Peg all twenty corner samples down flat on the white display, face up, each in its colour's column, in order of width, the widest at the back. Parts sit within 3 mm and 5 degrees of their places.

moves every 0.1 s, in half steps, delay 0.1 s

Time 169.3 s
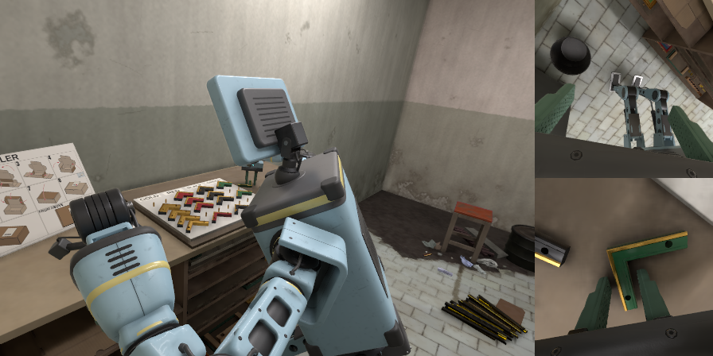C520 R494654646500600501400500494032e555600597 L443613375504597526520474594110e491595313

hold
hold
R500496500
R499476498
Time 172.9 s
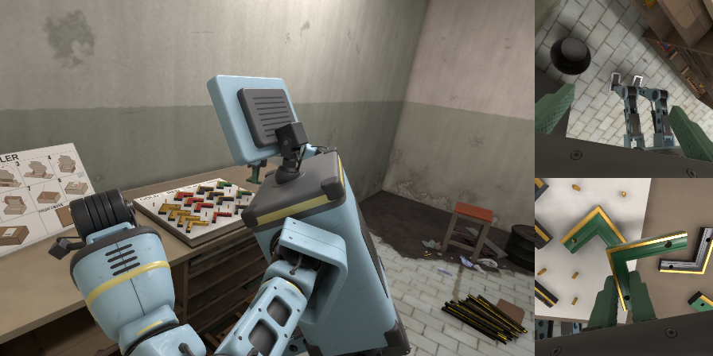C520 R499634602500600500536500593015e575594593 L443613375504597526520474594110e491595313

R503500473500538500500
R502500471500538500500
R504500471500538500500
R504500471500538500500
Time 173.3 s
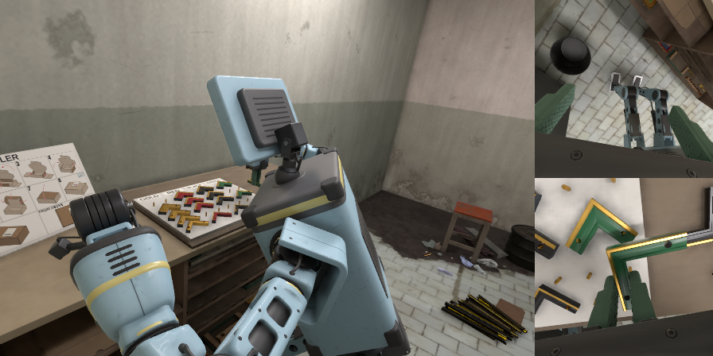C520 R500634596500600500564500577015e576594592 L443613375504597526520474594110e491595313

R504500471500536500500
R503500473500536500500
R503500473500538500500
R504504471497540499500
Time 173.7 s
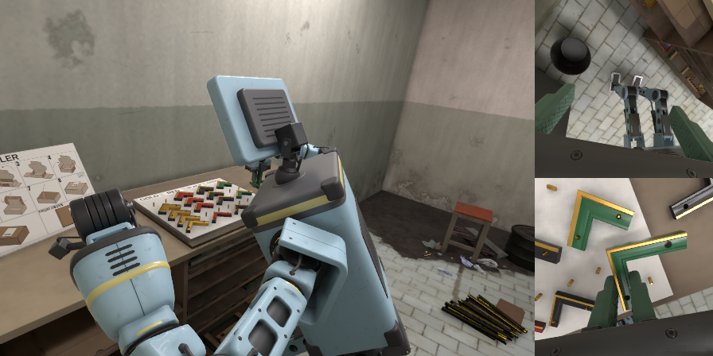C520 R501634589500600501583500556015e577593592 L443613375504597526520474594110e491595313

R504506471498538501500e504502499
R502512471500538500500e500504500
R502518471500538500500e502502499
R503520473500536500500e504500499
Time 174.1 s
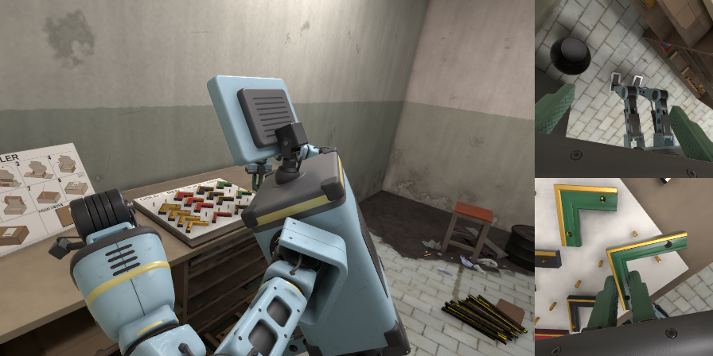C520 R502635584500600500594500533015e578593592 L443613375504597526520474594110e491595313

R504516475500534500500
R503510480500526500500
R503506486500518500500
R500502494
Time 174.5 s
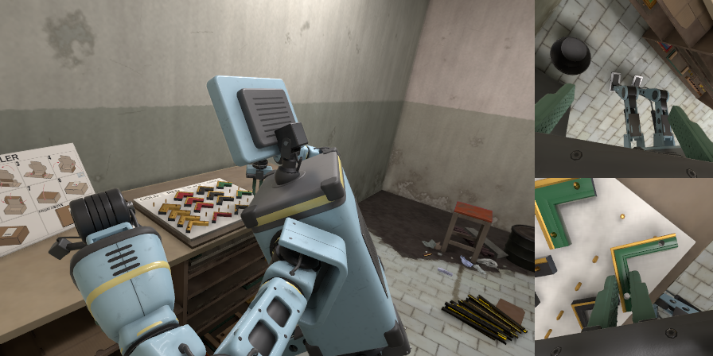C520 R503639578500600501600500508015e578593591 L443613375504597526520474594110e491595313

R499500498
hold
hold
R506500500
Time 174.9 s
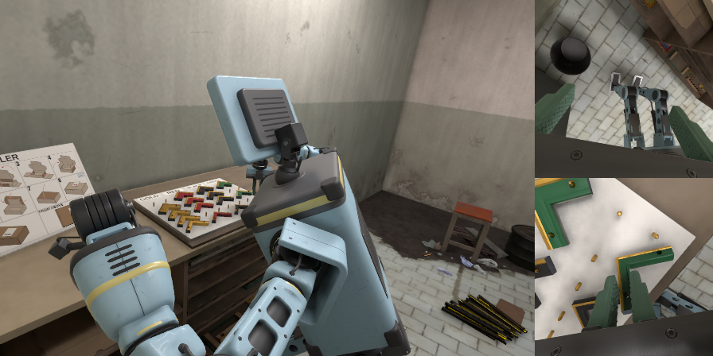C520 R503639578500600500600500506015e578593591 L443613375504597526520474594110e491595313

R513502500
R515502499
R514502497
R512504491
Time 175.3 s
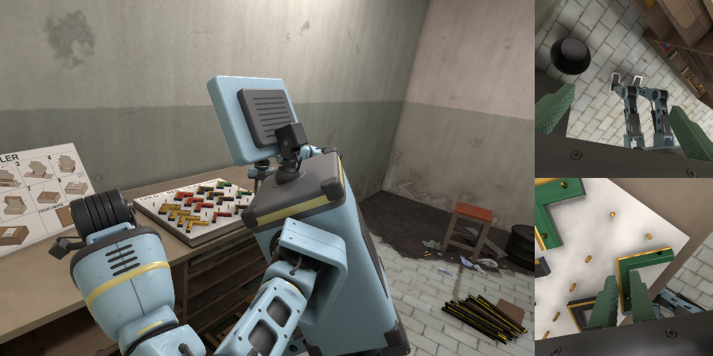C520 R505639578500600500600500506015e580592590 L443613375504597526520474594110e491595313

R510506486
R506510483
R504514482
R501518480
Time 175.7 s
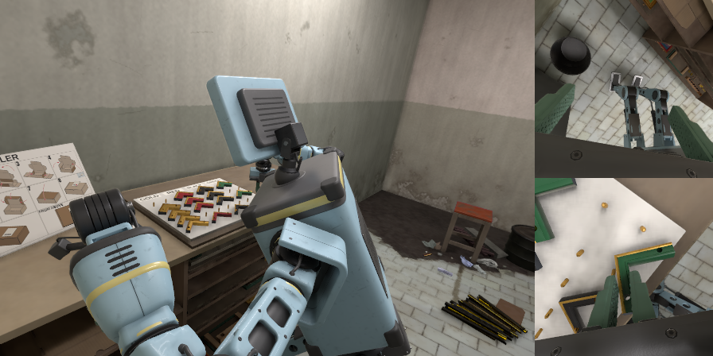C520 R506640575500600500600500506015e582592589 L443613375504597526520474594110e491595313

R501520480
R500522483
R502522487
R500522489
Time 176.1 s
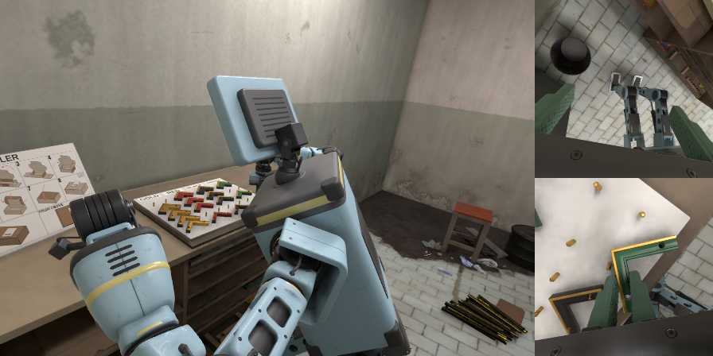C520 R507644570500600500600500506015e582591590 L443613375504597526520474594110e491595313

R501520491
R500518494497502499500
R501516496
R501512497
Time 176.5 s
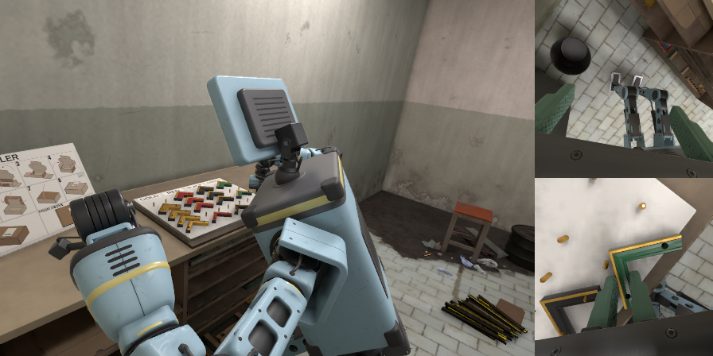C520 R507647568500600500600500506015e581591590 L443613375504597526520474594110e491595313

R501508497500500500510
R501508497500500500508
R500506500
hold
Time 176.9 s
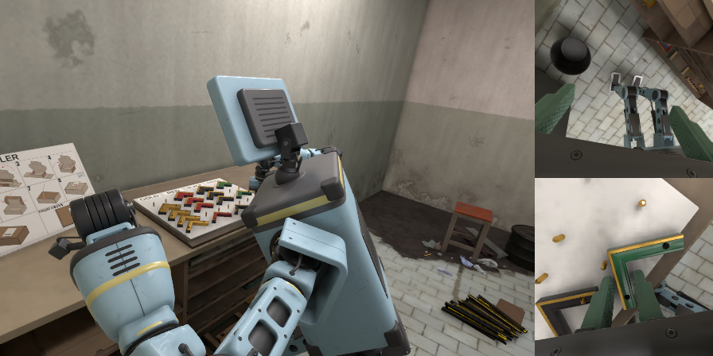C520 R507649568500600500600500506023e581591590 L443613375504597526520474594110e491595313

hold
hold
R499506496
R499510492500500500477
R500508494
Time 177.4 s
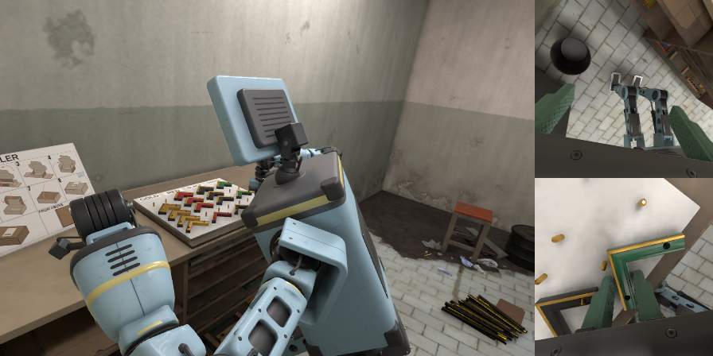C520 R507649568500600500600500505023e581591590 L443613375504597526520474594110e491595313

hold
hold
R499498498
R499478498e501510502
R498456505
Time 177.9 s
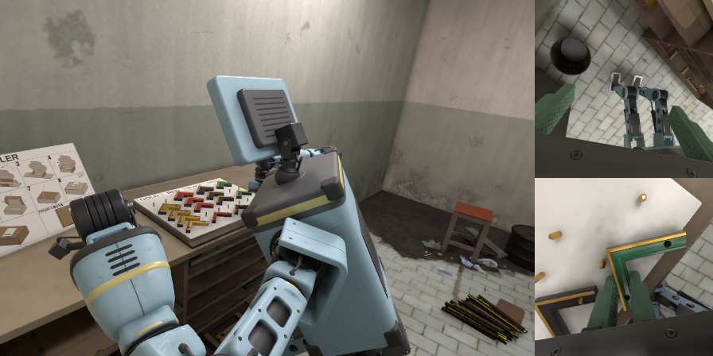C520 R507650567500600500600500505015e580591590 L443613375504597526520474594110e491595313

R490446525
R482448543
R477468549
R481494541
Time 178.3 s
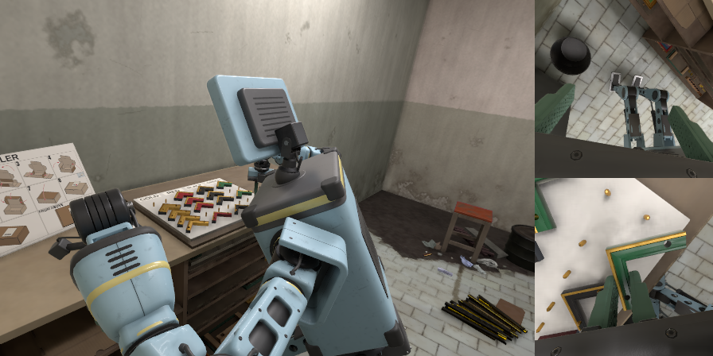C520 R504638573500600500600500505015e579593591 L443613375504597526520474594110e491595313

R489504523
R498502507
hold
hold
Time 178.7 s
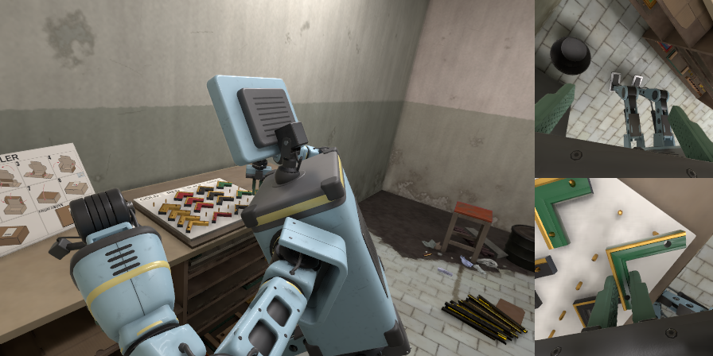C520 R502639577500600500600500505015e578593592 L443613375504597526520474594110e491595313

R500510500
R500518500
R500520500
R501518502
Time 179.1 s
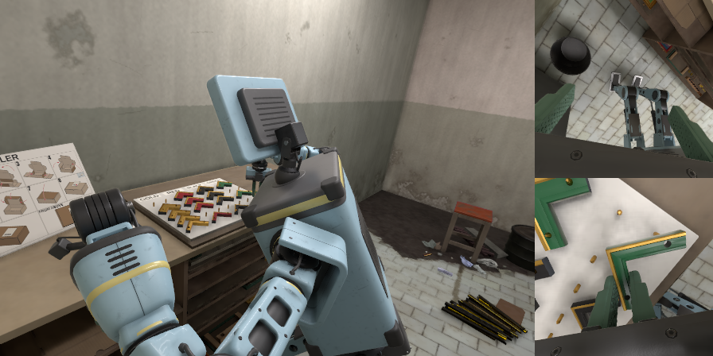C520 R502641577500600500600500505015e578593591 L443613375504597526520474594110e491595313

R500516500
R500514500
R500514500
R500514500
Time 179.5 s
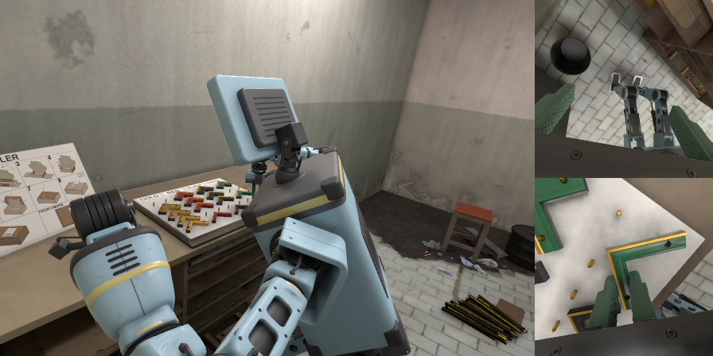C520 R502644578500600500600500505015e578592591 L443613375504597526520474594110e491595313

R500518500
R500520500
R500524500498500501500
R500526500498500501510
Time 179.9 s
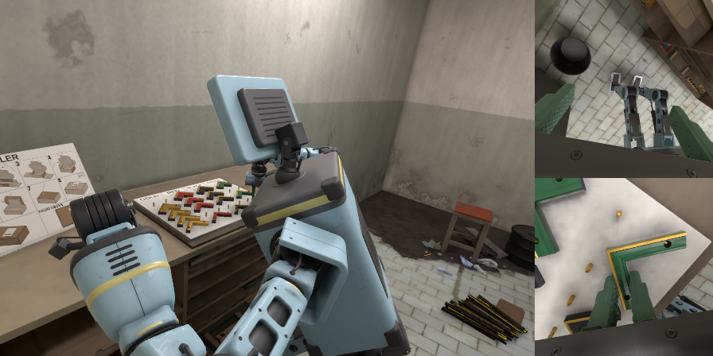C520 R502648578500600500600500505015e578592591 L443613375504597526520474594110e491595313

R500520500499500503508
hold
hold
R500498500
